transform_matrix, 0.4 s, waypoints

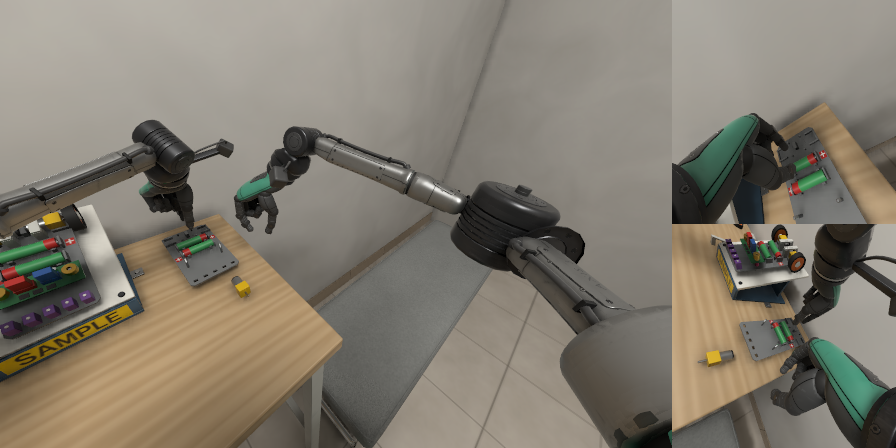R 622 -37 939, 0 0 -100, 45 89 0, 15, tips 15 26 124, 15 68 126, 7 44 74, -10 40 66, -21 39 60. L 698 116 937, 0 0 -100, -89 -47 0, 12, tips 15 -28 124, 16 -66 125, 6 -45 66, -10 -42 58, -22 -41 52. Base. Head -20 26. Camera 165 -32 1266, 75 -31 -58, -34 -94 6
right matrix: -0.893 0.449 0.001 0.622 0.449 0.893 -0.002 -0.037 -0.002 -0.002 -1.000 0.939; gripper: 0.015; thumb: 0.015 0.026 0.124; index: 0.015 0.068 0.126; middle: 0.007 0.044 0.074; ring: -0.010 0.040 0.066; little: -0.021 0.039 0.060
left matrix: 0.465 -0.885 0.001 0.698 -0.885 -0.465 -0.002 0.116 0.002 0.000 -1.000 0.937; gripper: 0.012; thumb: 0.015 -0.028 0.124; index: 0.016 -0.066 0.125; middle: 0.006 -0.045 0.066; ring: -0.010 -0.042 0.058; little: -0.022 -0.041 0.052
base: 0.000 0.000 0.000
head: -0.356 0.453

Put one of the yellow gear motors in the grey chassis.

right matrix: -1.000 -0.031 0.002 0.569 -0.031 1.000 0.000 -0.009 -0.002 0.000 -1.000 0.940; gripper: 0.017; thumb: 0.015 0.023 0.124; index: 0.015 0.070 0.126; little: -0.022 0.040 0.059
left matrix: 0.466 -0.885 0.000 0.698 -0.885 -0.466 -0.002 0.117 0.002 0.001 -1.000 0.937; index: 0.015 -0.066 0.125; middle: 0.006 -0.044 0.074; ring: -0.010 -0.039 0.065; little: -0.021 -0.040 0.059
